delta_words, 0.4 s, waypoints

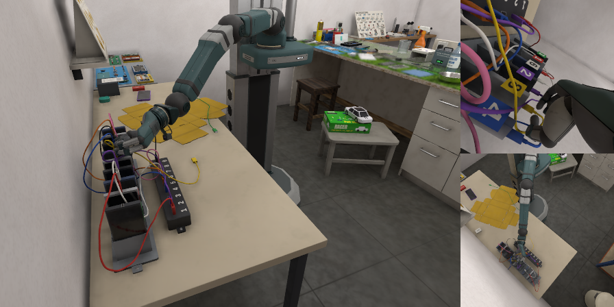R -307 371 644, -91 21 -35, 34 -7 -94, 7, tips 18 31 106, 18 63 108, 6 43 74. Base. Camera 556, 0 51 86, 100 0 0

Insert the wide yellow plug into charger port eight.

R right 76 up 8 away 78 tipaway 18 ccw 4 close 1t500500500i500500500m500500501 B500500500
